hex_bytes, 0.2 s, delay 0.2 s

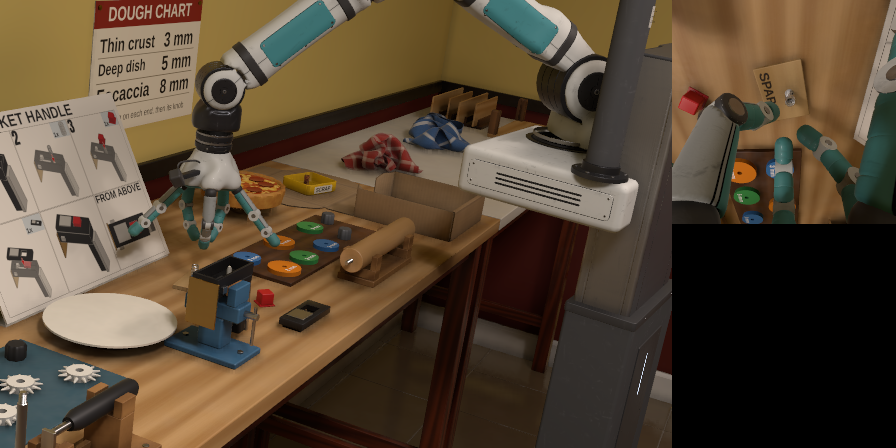R -142 555 1633, 0 100 0, -17 0 99, 25, tips 0 -20 147, 113 -37 129, 12 17 146, -12 16 147, -113 -37 129. Base. Camera 640, 4 29 95, 99 -14 0

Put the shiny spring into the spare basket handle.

82781390C8018146D5D79800800800800800800800800800800800800800800800800800800
